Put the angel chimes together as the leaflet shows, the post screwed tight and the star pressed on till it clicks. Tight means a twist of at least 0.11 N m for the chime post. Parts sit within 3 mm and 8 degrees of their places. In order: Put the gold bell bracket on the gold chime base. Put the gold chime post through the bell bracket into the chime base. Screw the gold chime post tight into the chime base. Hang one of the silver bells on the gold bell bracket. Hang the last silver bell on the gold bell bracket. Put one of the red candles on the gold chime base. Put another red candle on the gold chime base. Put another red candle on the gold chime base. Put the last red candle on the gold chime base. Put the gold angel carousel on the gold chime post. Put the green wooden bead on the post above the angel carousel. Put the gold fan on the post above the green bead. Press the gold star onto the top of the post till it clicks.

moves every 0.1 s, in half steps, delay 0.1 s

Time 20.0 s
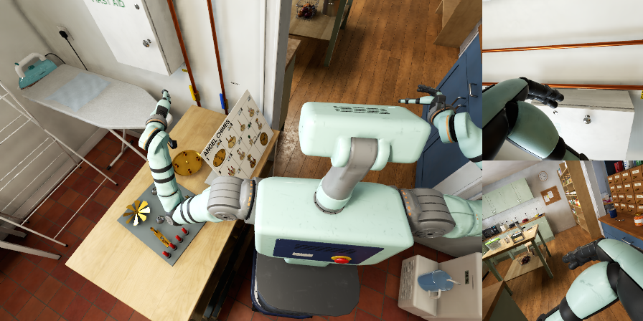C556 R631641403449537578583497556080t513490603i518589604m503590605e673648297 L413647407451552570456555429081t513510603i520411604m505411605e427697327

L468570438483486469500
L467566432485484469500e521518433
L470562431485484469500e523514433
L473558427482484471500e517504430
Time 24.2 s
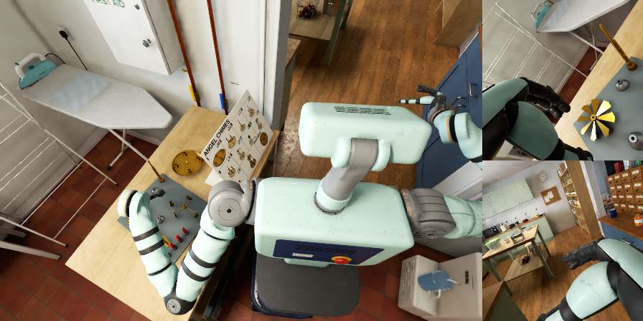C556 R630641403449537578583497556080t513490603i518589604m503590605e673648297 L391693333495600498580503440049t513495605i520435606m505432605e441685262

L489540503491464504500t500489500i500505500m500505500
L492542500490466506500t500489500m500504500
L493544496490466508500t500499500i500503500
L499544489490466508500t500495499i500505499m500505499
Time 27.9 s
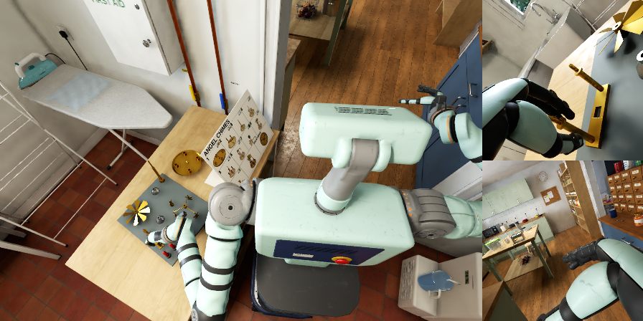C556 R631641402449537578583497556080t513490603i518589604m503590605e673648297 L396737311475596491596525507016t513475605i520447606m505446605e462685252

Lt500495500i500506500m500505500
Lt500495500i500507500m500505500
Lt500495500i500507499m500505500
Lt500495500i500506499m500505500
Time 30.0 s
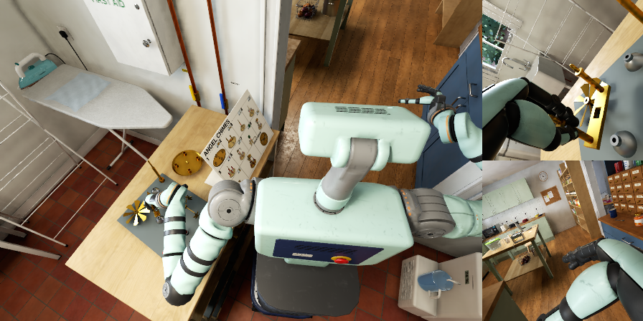C556 R630641403449537578583497556080t513490603i518589604m503590605e673648297 L394719343474596486592520466000t513466604i520458605m505453605e438687268

L504496575506538493500e456478526
L506500576508536494500e461478525
L508502574510536494500
L513504573512538495500
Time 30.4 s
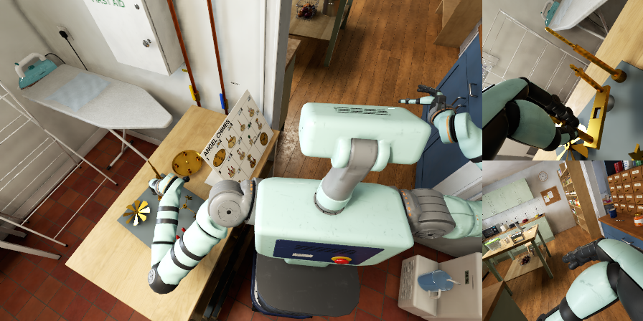C556 R631641403449537578583497556080t513490603i518589604m503590605e673648297 L395719361476597495580517442000t513466604i520458605m505453605e427683275

L515506574513538497500
L518508577513536499500
L524508580515536499500
L526510585514536501500
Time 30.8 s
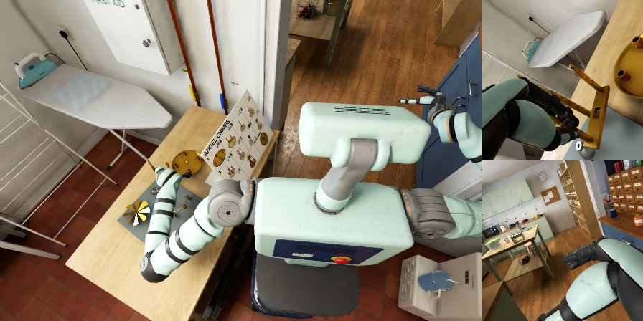C556 R630641403449537578583497556080t513490603i518589604m503590605e673648297 L398721378479597509561520424000t513466604i520458605m505453605e421681282

L531512590516534504500e483508551
L534516587515532506500
L533522574513530507500
L524528551511522507500
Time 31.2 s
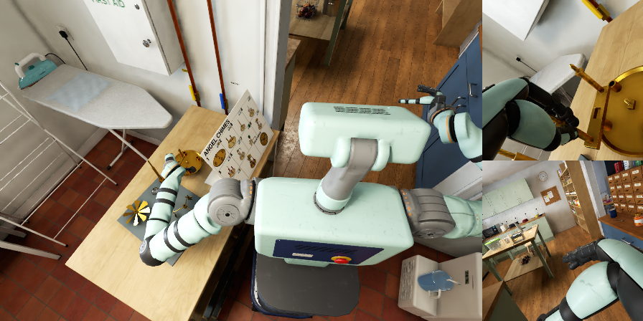C556 R630641403449537578583497556080t513490603i518589604m503590605e673648297 L405724398480595523539530413000t513466604i520458605m505453605e418683294

L513530522
L506522501
L503510497
hold
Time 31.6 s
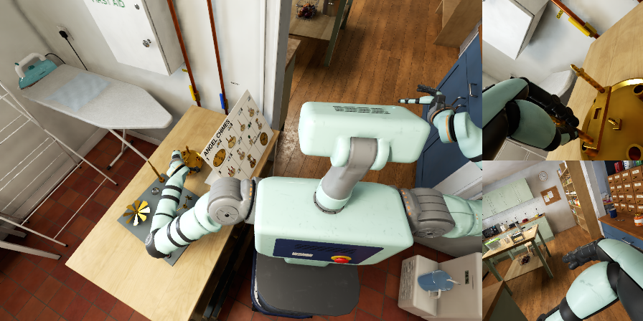C556 R630641403449537578583497556080t513490603i518589604m503590605e673648297 L408730405479593529530534411000t513466604i520458605m505453605e420688298

hold
Lt502488496i498504499m500509496
hold
L500496498
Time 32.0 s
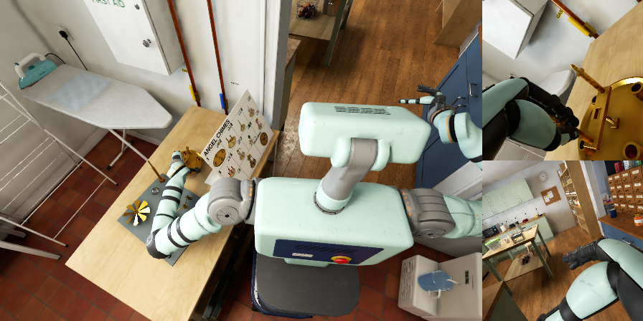C556 R630641403449537578583497556080t513490603i518589604m503590605e673648297 L408730405480593529530534411000t513466604i520458605m505453605e420688298

L501494496
hold
hold
hold
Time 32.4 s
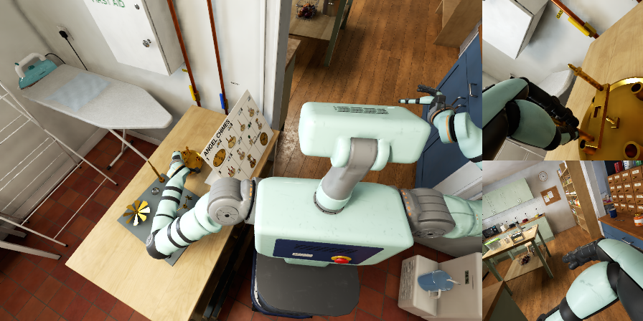C556 R630641403449537578583497556080t513490603i518589604m503590605e673648297 L408730405480593529530534411000t513467604i520458605m505453605e420688298

L505504497501500502500
L508510494505500505500
L505512495505498505500
L503514497
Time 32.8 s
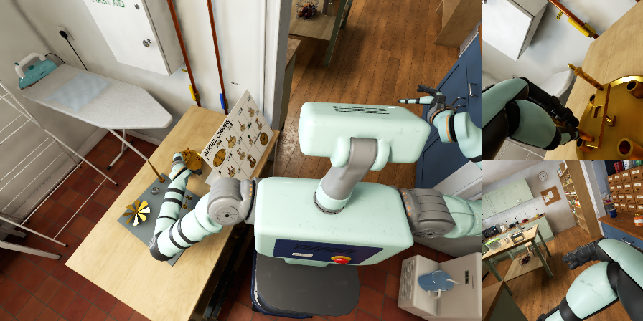C556 R630641403449537578583497556080t513490603i518589604m503590605e673648297 L409732404477592531529537412000t513467604i520458605m505453605e422690297

L502514499
L500512498
hold
hold
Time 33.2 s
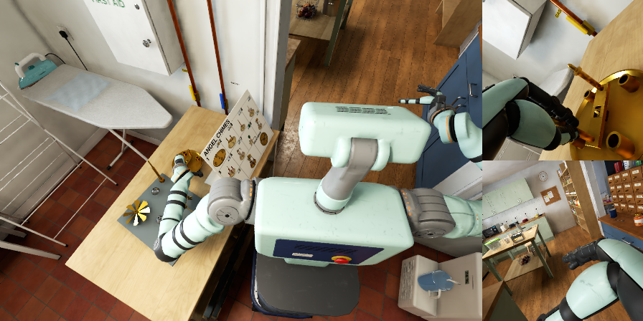C556 R631641403449537578583497556080t513490603i518589604m503590605e673648297 L409736404477592531530537412000t513467604i520458605m505453605e425693297

hold
L502498499500500502500
L502500499498498501500
L502500499498498501500
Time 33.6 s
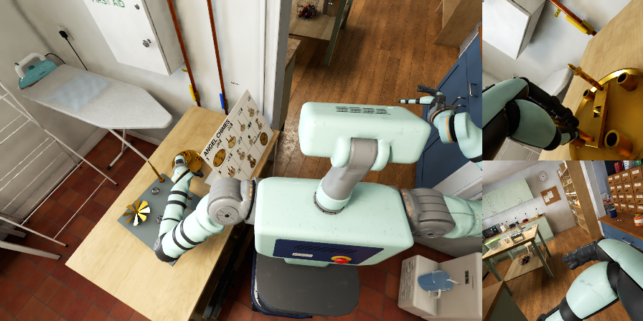C556 R630641403449537578583497556080t513490603i518589604m503590605e673648297 L409736404476592531530537412000t513467604i520458605m505453605e425693297

L500500500
L500500502t501487495i499504499m499509495
L500500502
L500498502
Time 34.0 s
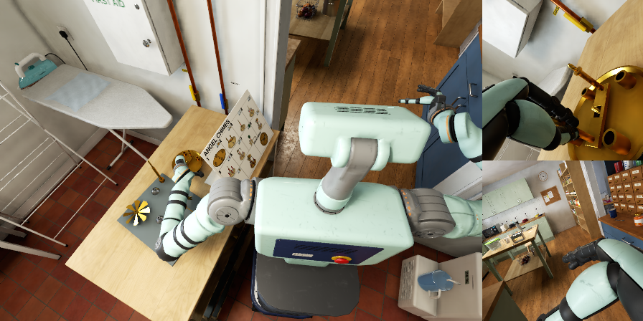C556 R631641403449537578583497556080t513490603i518589604m503590605e673648297 L409737404475592529530536412000t513467604i520457606m505453605e425694297

L500498502
L500498502
L500498502
hold
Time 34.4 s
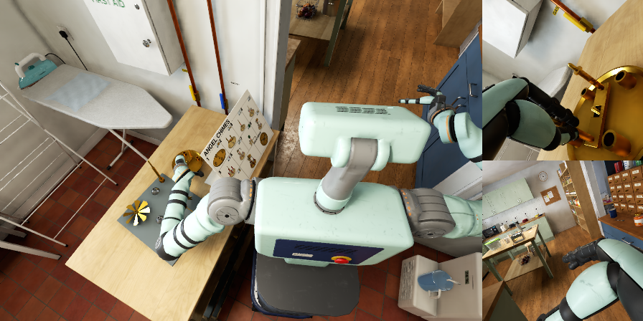C556 R631641403449537578583497556080t513490603i518589604m503590605e673648297 L409737404475592530530536412000t513467604i520457606m504454605e425694298

hold
L500496500498498500500
L498496501497498497500
L498498501497498497500
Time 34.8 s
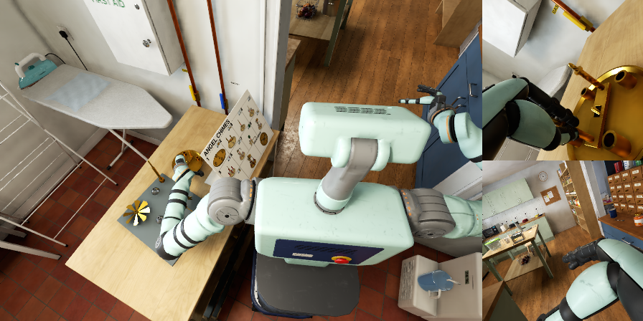C556 R631641403449537578583497556080t513490603i518589604m503590605e673648297 L409737405475593528531535412000t513467604i520457606m504454605e425694298

L500498502497498497500
L500496502497500495500
L500496502497500495500
L500496502497498497500
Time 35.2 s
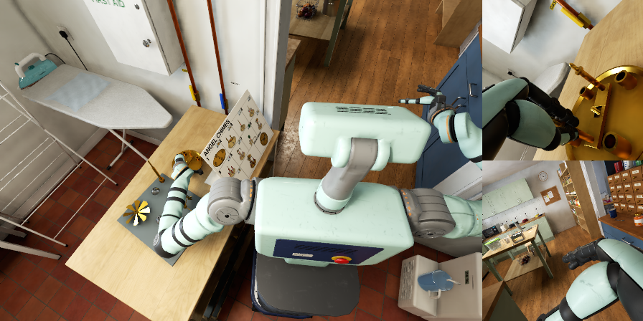C556 R631641403449537578583497556080t513490603i518589604m503590605e673648297 L409737405478594525532532411000t513467604i520457606m504453605e424693300

L498496501497498497500
L498498501495500497500
L500498502495500497500i498505497m500509495
L500496502497500497500
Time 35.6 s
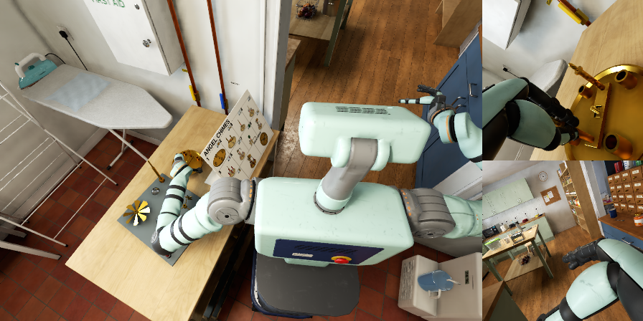C556 R631641403449537578583497556080t513490603i518589604m503590605e673648297 L408737405480596522534528410000t513467604i520457606m504453605e422691302

L498498501497500497500
L498498501497500497500
L500496500497500497500i500503499
hold
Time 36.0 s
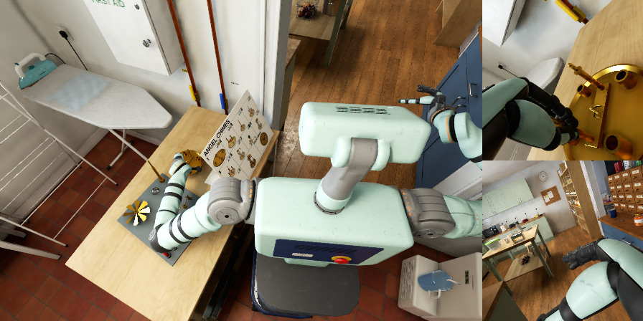C556 R631641403449537578583497556080t513490603i518589604m503590605e673648297 L408737406482597519534524409000t513467604i519458605m504453605e421690303

L500498500
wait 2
Lt500491496i499502499m500507496
Lt500497499i500501500m500502499
Lt500501500i500499500m500499500
Lt500501500i500498500m500499500
L500498500t500502500i500498500m500498500
Lt500502500i500497500m500498500
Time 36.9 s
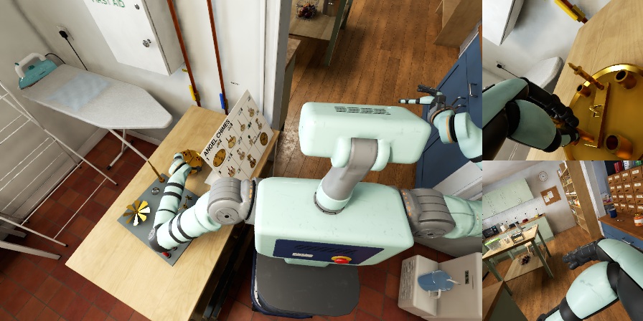C556 R631641403449537578583497556080t513490603i518589604m503590605e673648297 L408737406482597518534524409002t513469604i520457605m505452605e420689303

Lt500506500i500492500m500494500
Lt500510500i500486500m500489500
Lt500508500m500492500
Lm501496500
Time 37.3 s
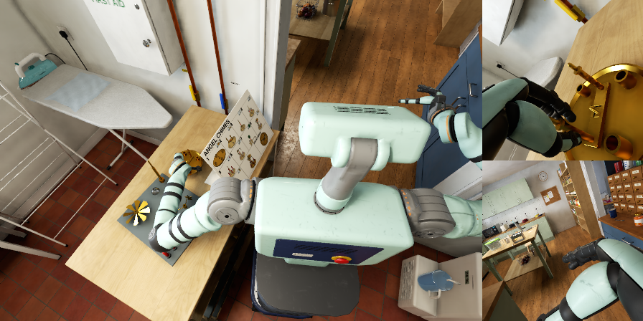C556 R631641403449537578583497556080t513490603i518589604m503590605e673648297 L408738406482597518534524409017t512475604i520448605m505444605e420690303

hold
hold
L500494500
L500478500
L498456500500498500500
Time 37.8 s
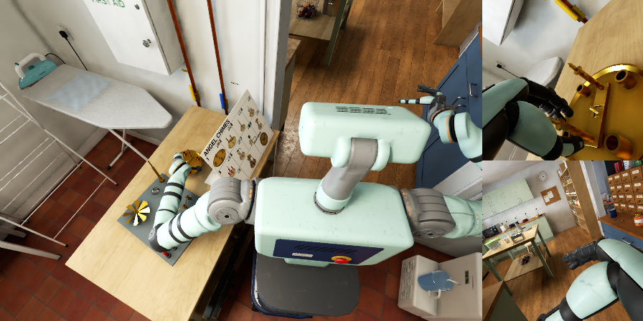C556 R631641403449537578583497556080t513490603i518589604m503590605e673648297 L408737406482597518534524409024t513478604i520442605m506442605e420689303

L485436502504492501500e484478500
L470424505508484502500e485480502
L452422503508478500500
L437422495505474495500
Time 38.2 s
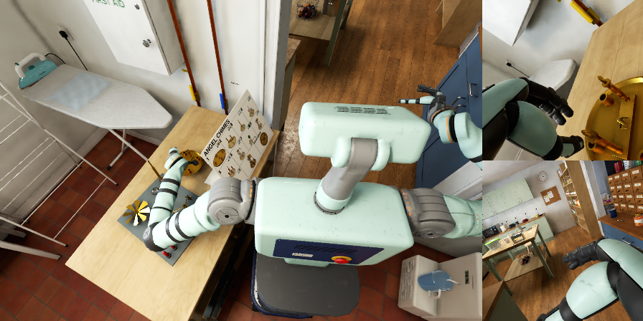C556 R631641403449537578583497556080t513490603i518589604m503590605e673648297 L405725406481596520540526412024t513479604i520442605m506442605e417685303

L437422478495472486500
L446420462489474479500
L452420451483478477500
L456424446481478479500
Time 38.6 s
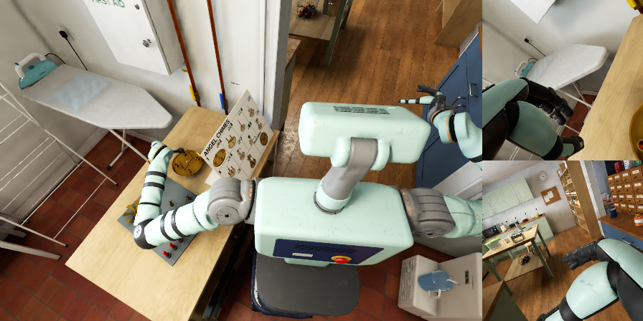C556 R630641403449537578583497556080t513490603i518589604m503590605e673648297 L392708402487598515559520422024t513479604i520442605m506442605e412677303

L461440449482478483500
L467462457484482488500
L481492475491488494500
L494516492497494497500
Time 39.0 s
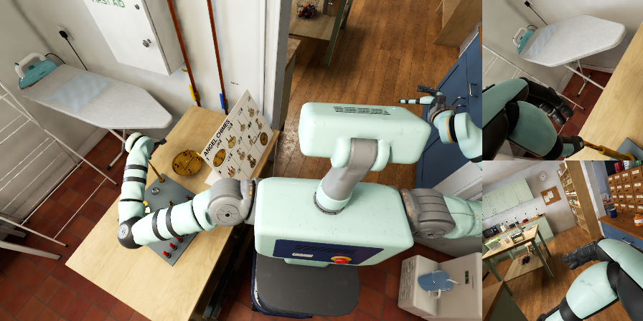C556 R630641403449537578583497556080t513490603i518589604m503590605e673648297 L384696391499600502571502430024t513479604i520442605m506442605e407665301

L500514500
hold
hold
hold
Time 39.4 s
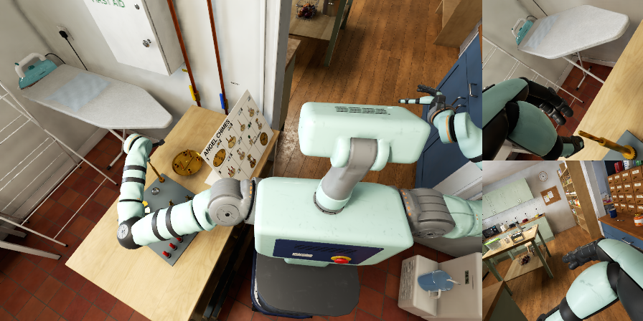C556 R630641403449537578583497556080t513490603i518589604m503590605e673648297 L383698390500600500573500432024t513479604i520442605m506442605e407665301

L502514499
L502532499
L502546499
L500552498
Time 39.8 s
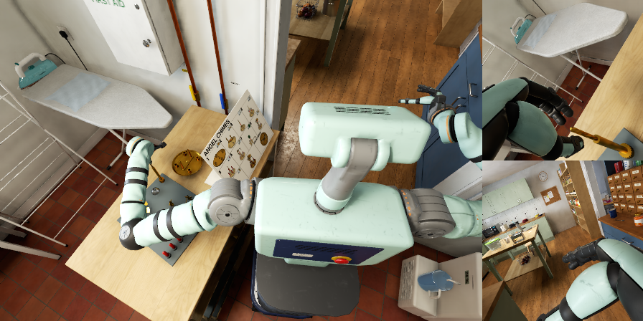C556 R630641403449537578583497556080t513490603i518589604m503590605e673648297 L383703390500600500573500432024t513479604i520442605m506442605e408667301

L500556500
L502552500
L502540499
L502526499
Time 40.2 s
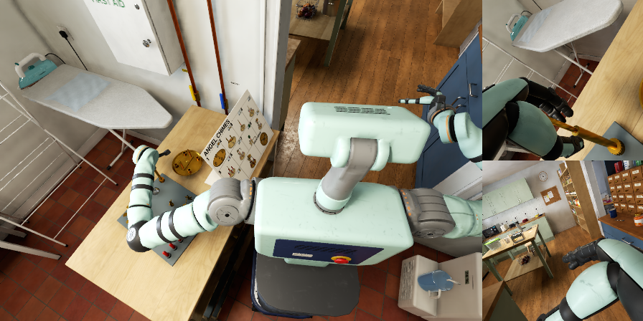C556 R630641403449537578583497556080t513490603i518589604m503590605e673648297 L383716390500600500573500432024t513479604i520442605m506442605e411673300

L502510500
L500502500
hold
hold
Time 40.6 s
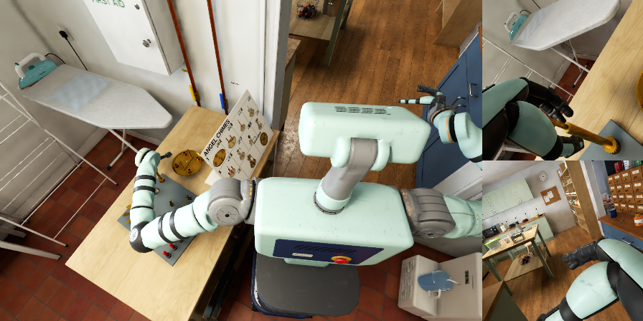C556 R630641403449537578583497556080t513490603i518589604m503590605e673648297 L383718390500600500573500432024t513479604i520442605m506442605e412675300

Lt500497500i500501501m500503500
Lt500495500i500503501m500505500
Lt500495500i500504500m500505500
Lt500496500i499506500m500505500
Lt500496500i499506500m500505500
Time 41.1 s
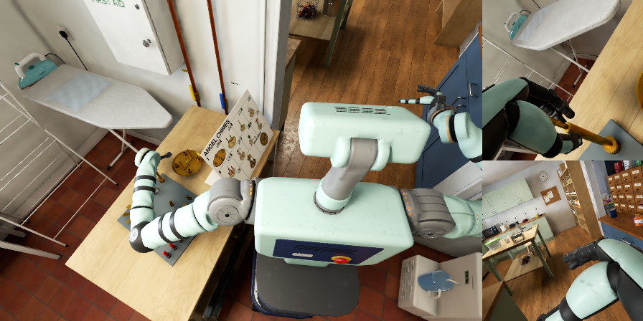C556 R630641403449537578583497556080t513490603i518589604m503590605e673648297 L383718390500600500573500432016t513474604i520445605m506447605e412675300

Lt500496500i500505500m500505500
Lt500496500i500506500m500506500
Lt500496500i500506500m500506500
Lt500501500i500506500m500500499
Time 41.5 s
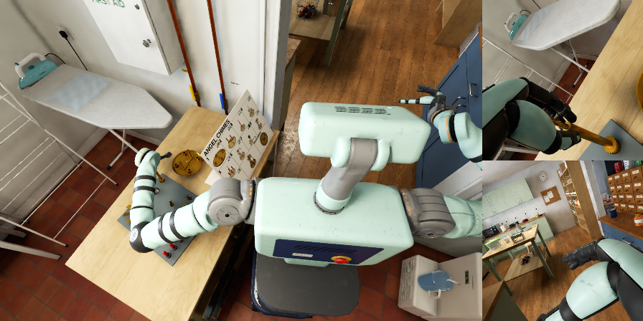C556 R630641403449537578583497556080t513490603i518589604m503590605e673648297 L383718390500600500573500432007t513471605i520451606m506452606e412675300

Lt500498500m500502499
Lt501493498i499502499m499504498
Lt501491497
Lt501493498
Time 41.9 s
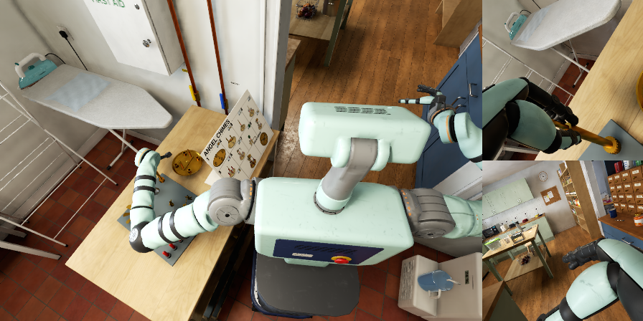C556 R630641403449537578583497556080t513490603i518589604m503590605e673648297 L383718390500600500573500432005t513471605i520454606m505453606e412675300

hold
L502492499i500503499
L502474499
L502452500
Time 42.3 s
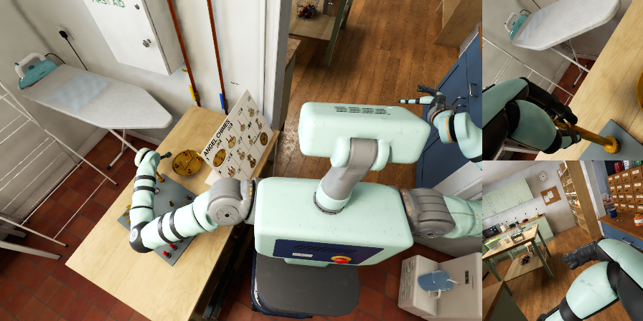C556 R630641403449537578583497556080t513490603i518589604m503590605e673648297 L383718390500600500573500432005t513471605i520453606m505453606e412675300

L505430505500488500500
L514418512500474500500
L533426527500466500500t499493498
L551444544498462500500i499503498
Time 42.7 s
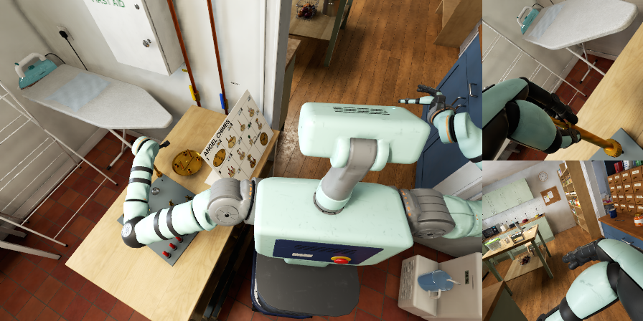C556 R630641403449537578583497556080t513490603i518589604m503590605e673648297 L385703392500600500581500442005t513471605i521454606m505453606e408669303

L566460558498462500500
L575472564500462500500t500492498m500504498
L575476564500462500500i499503499
L570480560500462500500
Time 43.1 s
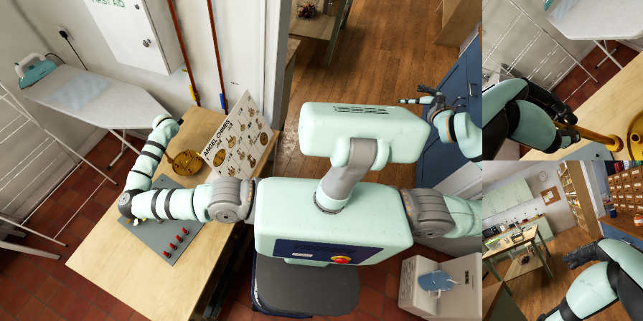C556 R630641403449537578583497556080t513490603i518589604m503590605e673648297 L400696404500600499595500468004t513470605i520454605m505453606e405660321

L558502549502462499500
L543528535502464499500
L524552518502474500500
L509566504502484500500e518548517
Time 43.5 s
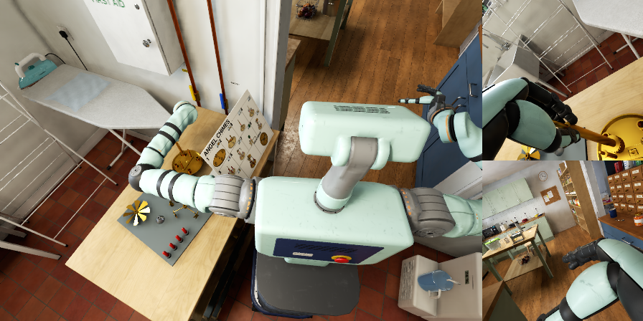C556 R631641403449537578583497556080t513490603i518589604m503590605e673648298 L411700414500600499600500495004t513470605i520454605m505452606e409657342

L500556498e514546501
L499534496
L501514496
L502502499500500500500
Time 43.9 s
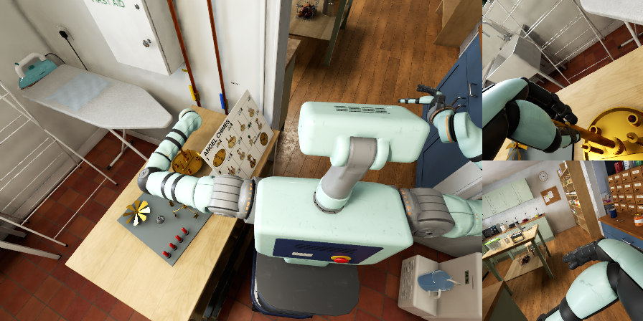C556 R630641403449537578583497556080t513490603i518589604m503590605e673648297 L411711415500600500600500499004t513470605i520454605m505452606e412665343

L502496499
hold
hold
hold
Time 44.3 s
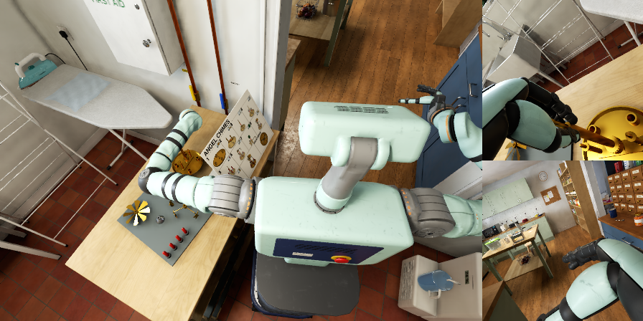C556 R631641403449537578583497556080t513490603i518589604m503590605e673648297 L412712415500600500600500499004t513470605i520454605m505452606e412666344

hold
L499494496
hold
hold
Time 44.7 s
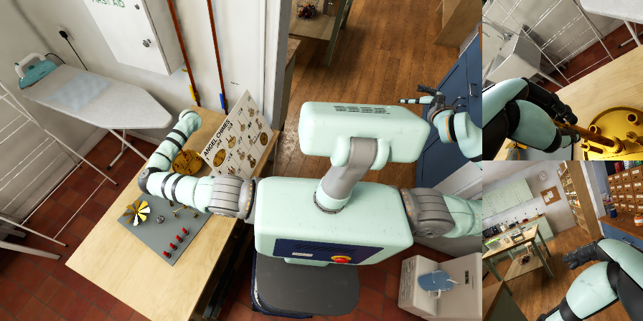C556 R630641403449537578583497556080t513490603i518589604m503590605e673648297 L411711414500600500600500499004t513470605i520454605m505452606e412666343

hold
L501500496t499493497m500505498
L501504494
L501504496
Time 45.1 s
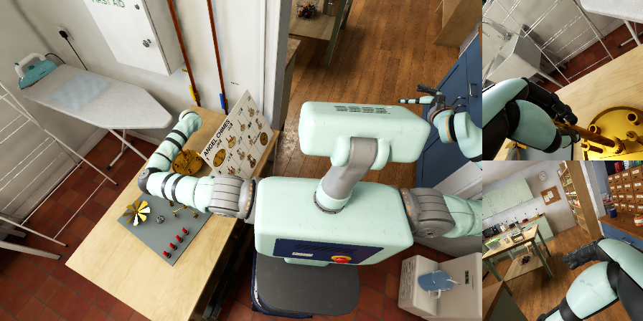C556 R630641403449537578583497556080t513490603i518589604m503590605e673648297 L412712414500600500600500499004t513470605i520454605m505452606e412666343

L501504496
L500504498
L500504498
hold
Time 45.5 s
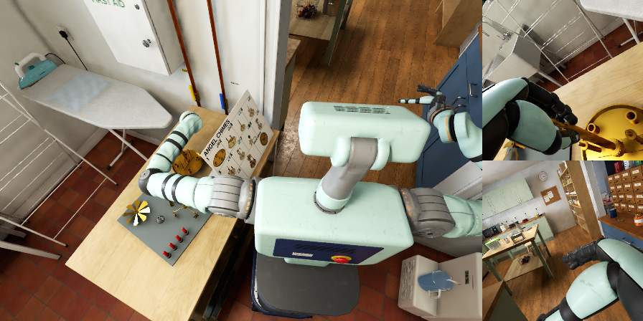C556 R631641403449537578583497556080t513490603i518589604m503590605e673648297 L412714414500600500600500499004t512470604i520454605m505453606e412667343

hold
hold
hold
L499496498
L499492498
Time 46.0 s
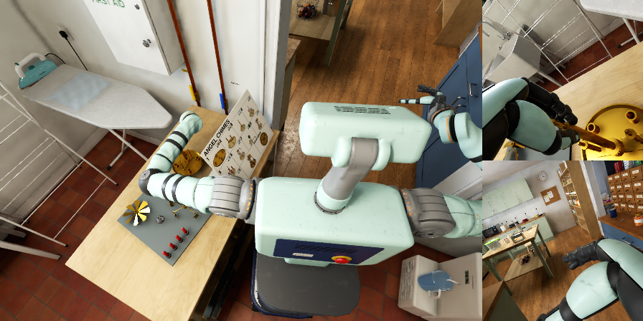C556 R631641403449537578583497556080t513490603i518589604m503590605e673648297 L412714414500600500600500499004t512470604i520454605m505453606e412667343

hold
L500494498
hold
hold
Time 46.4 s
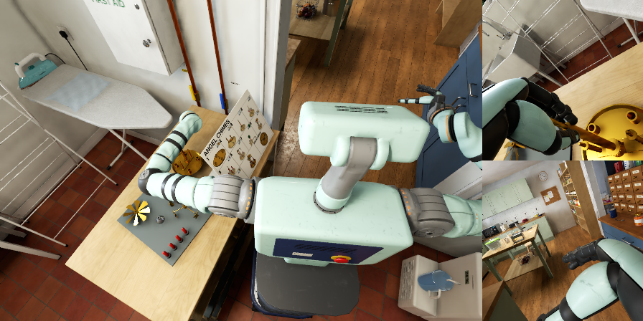C556 R630641403449537578583497556080t513490603i518589604m503590605e673648297 L411713414500600500600500499004t512470604i520454605m505453606e412666343

L500494498
hold
L500494498
hold
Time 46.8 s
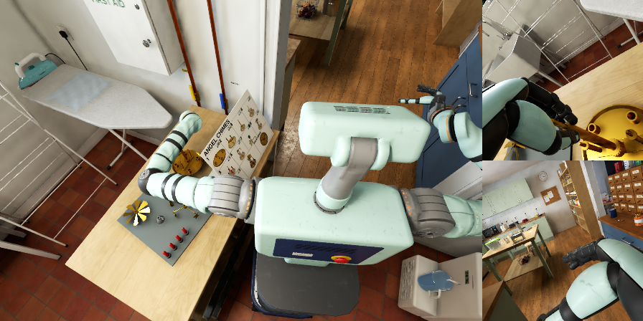C556 R630641403449537578583497556080t513490603i518589604m503590605e673648297 L412713414500600500600500499004t512470604i520454605m505453606e412666343

hold
L496494499
L494494499
L494498499
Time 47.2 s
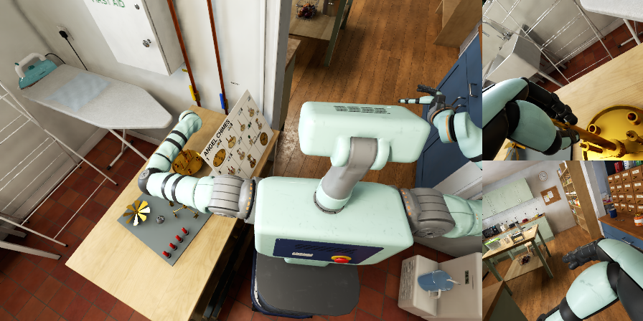C556 R630641403449537578583497556080t513490603i518589604m503590605e673648297 L411713414500600500600500499004t512470604i520454605m505453606e412666343

L497502497
L499504498
L500504498
hold
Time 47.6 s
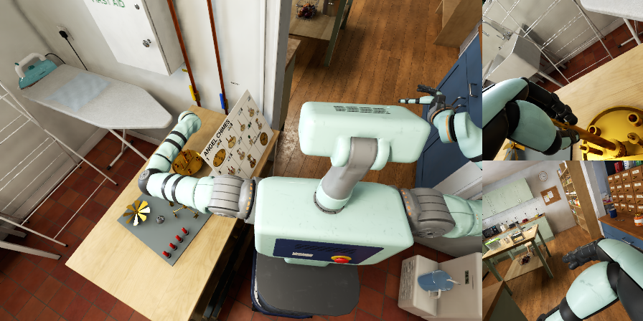C556 R631641403449537578583497556080t513490603i518589604m503590605e673648297 L410714414500600500600500499004t512470604i520454605m505453606e412666343

hold
hold
hold
L500498498t501492498m500506497
L502502499t501491498
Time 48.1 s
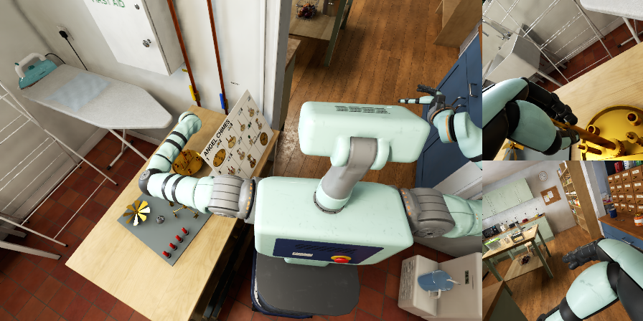C556 R630641403449537578583497556080t513490603i518589604m503590605e673648297 L410715414500600500600500499004t512470604i520454605m505453606e412667343

L504504499
L504502499500506500500
L502500499500542500500
L499498498500582498500
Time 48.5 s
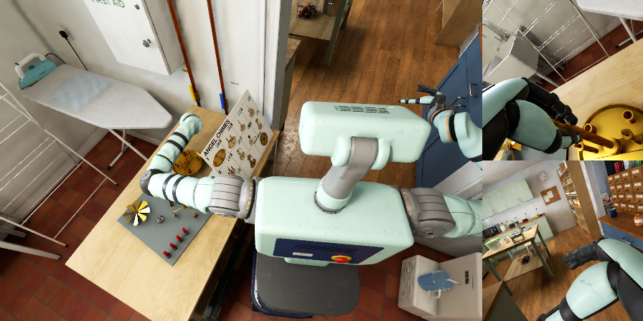C556 R631641403449537578583497556080t513490603i518589604m503590605e673648297 L411716415500600499600500493004t513471605i520454605m505454605e413668343

L499498498500600498500
L499500498502604500500
L500500500502606500500
L500500498500606500500t498491497m500503499
